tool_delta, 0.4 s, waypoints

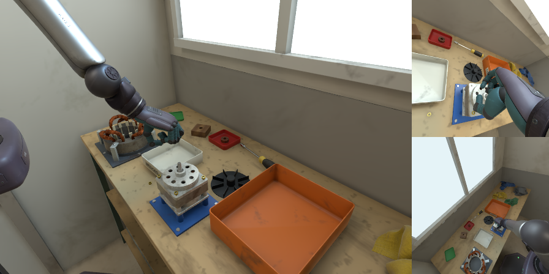R -131 356 553, 0 100 0, 98 0 20, 8, tips 17 31 106, 18 64 108, 6 44 74, -10 40 66, -21 39 59. Base. Camera 1360, -3 51 86, 100 5 0

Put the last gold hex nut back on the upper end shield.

R549437515500500579501t500500500i500500499m500500500r500500499l500500500
